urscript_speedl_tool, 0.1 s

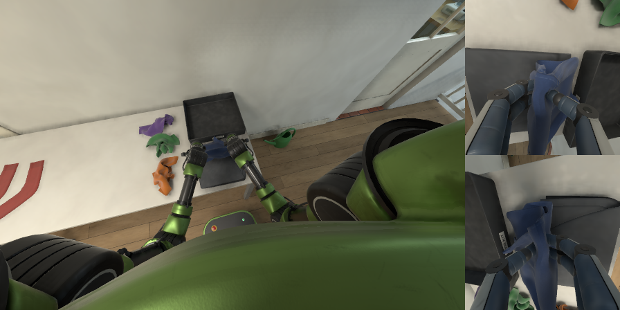R -5 812 440, -5 98 21, 24 22 -95, 4, tips 0 -11 144, 12 10 146, -12 10 146. L -184 812 394, -6 98 21, -24 -22 94, 3, tips 0 10 143, 12 -11 145, -12 -10 146. Base. Camera 955, 0 90 44, 100 0 0

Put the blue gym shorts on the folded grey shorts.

speedl(in_tool([0.005, 0.122, 0.038, 0.21, 0.02, 0.00]), a=5) # right
rq_move(255) # right
set_thumb([0.000, 0.000, 0.000]) # right
set_index([0.000, 0.000, 0.000]) # right
set_middle([0.000, 0.000, 0.000]) # right
speedl(in_tool([-0.005, -0.120, 0.041, -0.23, 0.02, 0.00]), a=5) # left
rq_move(255) # left
set_thumb([0.000, 0.000, 0.000]) # left
set_index([0.000, 0.000, 0.000]) # left
set_middle([0.000, 0.000, 0.000]) # left
set_base([0.000, 0.000, 0.00])
